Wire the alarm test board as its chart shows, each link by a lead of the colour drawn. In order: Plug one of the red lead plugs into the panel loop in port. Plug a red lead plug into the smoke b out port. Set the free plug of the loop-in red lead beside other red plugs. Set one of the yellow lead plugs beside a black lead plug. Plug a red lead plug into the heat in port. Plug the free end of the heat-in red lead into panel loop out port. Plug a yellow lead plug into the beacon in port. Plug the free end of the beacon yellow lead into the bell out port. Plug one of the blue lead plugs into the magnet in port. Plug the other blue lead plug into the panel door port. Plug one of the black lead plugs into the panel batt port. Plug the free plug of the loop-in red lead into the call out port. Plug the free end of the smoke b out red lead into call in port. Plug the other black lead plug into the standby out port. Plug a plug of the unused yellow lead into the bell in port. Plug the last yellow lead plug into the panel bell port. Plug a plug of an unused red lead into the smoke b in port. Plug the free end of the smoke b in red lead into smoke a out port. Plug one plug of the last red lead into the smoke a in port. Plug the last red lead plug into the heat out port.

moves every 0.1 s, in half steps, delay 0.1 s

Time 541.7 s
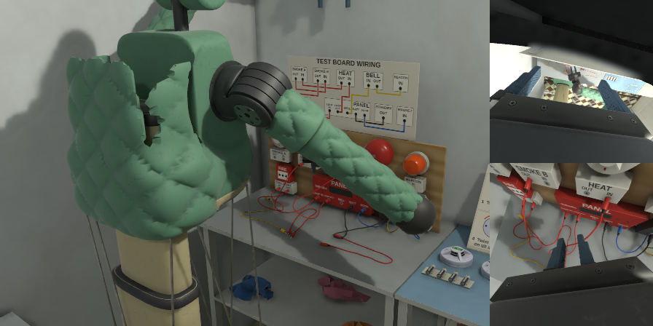C520 R558682706511582555598500480024e602660560 L583534752499600500575500434110e457497738

R394496586500482500500e465518614
R395498582500482500500e458518609
R395498582500484500500e454514610
R398500581500484500500e451508605
R398504584503482500500e449504604
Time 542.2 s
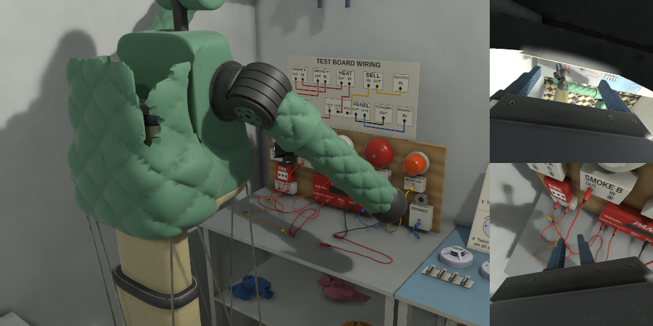C520 R529682730502583556600499497024e589666593 L583534752500600500575500434110e457497738

R402512585502480501500
R410530589502476501500
R427546587500472500500
R458574575500470500500
R490594562502470501500
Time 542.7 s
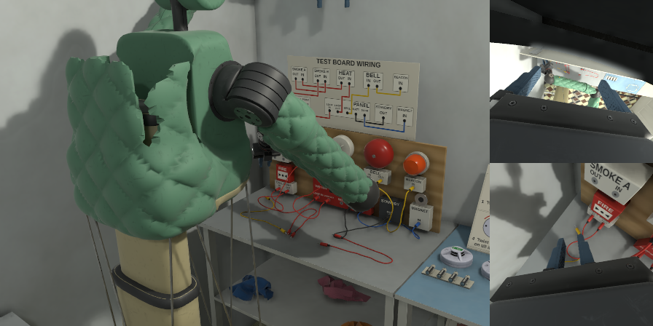C520 R509690751492583556599499516024e578666612 L583534752500600500575500434110e457497738

R514610548502470501500e490494521
R523608538502474501500e492494519
R522586521503484500500e490498512
R512562507502492501500e486506507
R504530498
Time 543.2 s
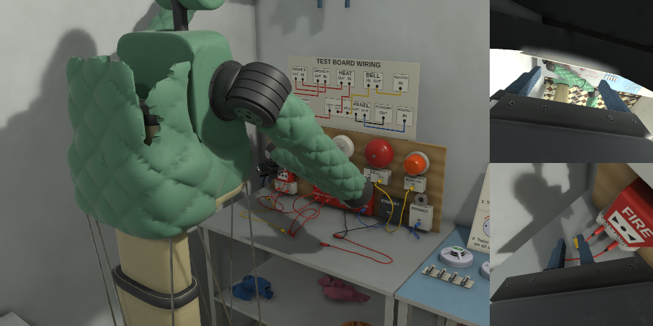C520 R511717762479582553593500536024e574666617 L583534752500600500575500434110e457497738

R503512497
hold
hold
R500498497
hold
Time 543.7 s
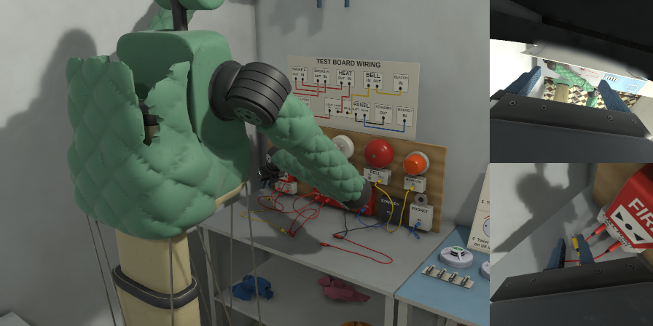C520 R512719762479582553593500537024e573666617 L583534752500600500575500434110e457497738

R500498497
hold
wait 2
R501496496
R502496494
hold
